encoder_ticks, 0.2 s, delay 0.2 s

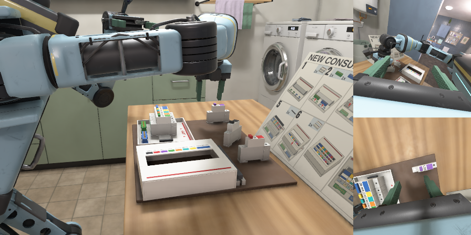R joints 121 10 -89 68 -82 80 -21, 595 7 114, 4 22 -97, 98 -20 0, 60. L joints 66 26 5 134 -84 78 -1, 401 131 342, 25 -97 -7, -96 -26 7, 110. Torso joints 399. Base. Camera 182 -755 344, 34 88 -33, 93 -36 -1
3426,2166,1030,2822,1113,2961,1809,60,2799,2339,2100,3575,1098,2933,2038,110,399,0,0,2048

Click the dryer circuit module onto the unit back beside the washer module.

3383,2134,1071,2682,1125,2895,1683,60,2799,2338,2100,3575,1098,2933,2038,110,399,0,0,2048
